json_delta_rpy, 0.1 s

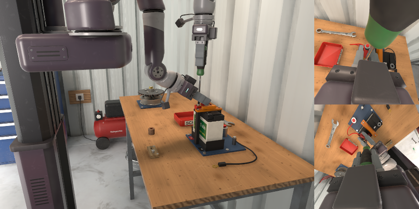R 398 -15 298, -1 0 -100, -61 -79 0, 30. L 421 -14 156, 84 1 -54, 1 -100 -1, 21. Base. Camera 63 -733 395, 23 92 -31, 97 -24 -1

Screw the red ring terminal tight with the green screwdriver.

{"right": {"position": {"x": -0.4, "y": 0.0, "z": -0.1}, "rotation": {"roll": -0.2, "pitch": 0.1, "yaw": -11.5}, "grip": 0.00}}
